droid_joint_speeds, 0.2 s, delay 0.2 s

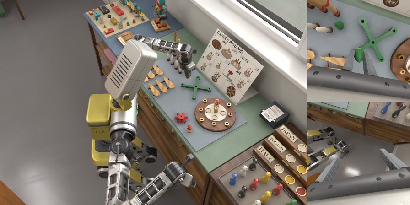R joints 100 95 -70 124 116 -97 -24, 304 -334 291, 17 30 -94, 87 -50 0, 110. L joints 62 82 -62 104 80 -86 54, 408 446 128, 11 8 -99, 54 -84 0, 23. Torso joints 360. Base. Camera 225 -881 1508, -2 62 -78, 100 -1 -4

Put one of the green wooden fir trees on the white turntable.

[0.00, 0.00, 0.00, 0.00, 0.00, 0.00, 0.00, 0.00, 0.22, -0.69, 0.04, -0.27, -0.13, -0.28, -0.09, 0.84, 0.000, 0.000, 0.000, 0.00]
